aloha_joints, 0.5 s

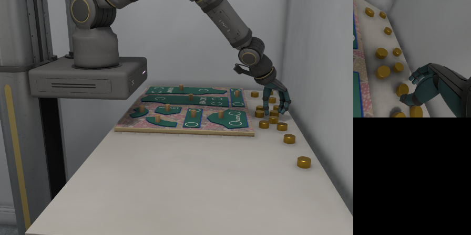R joints 22 60 27 87 9 8 -53, 593 53 39, 0 0 -100, 86 51 0, 39, tips 12 14 105, 18 65 106, 4 65 106. Torso joints 566. Base. Camera 423 -1047 365, -11 94 -31, 99 12 0
[0.382, 1.052, 0.475, 1.518, 0.164, 0.135, -0.923, 0.48, 0.012, 0.014, 0.105, 0.018, 0.065, 0.106, 0.004, 0.065, 0.106, 0.566, 0.000, 0.000, 0.000]

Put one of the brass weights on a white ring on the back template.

[0.386, 1.117, 0.481, 1.489, 0.149, 0.108, -0.942, 0.37, 0.012, 0.020, 0.105, 0.018, 0.061, 0.106, 0.004, 0.060, 0.106, 0.566, 0.000, 0.000, 0.000]
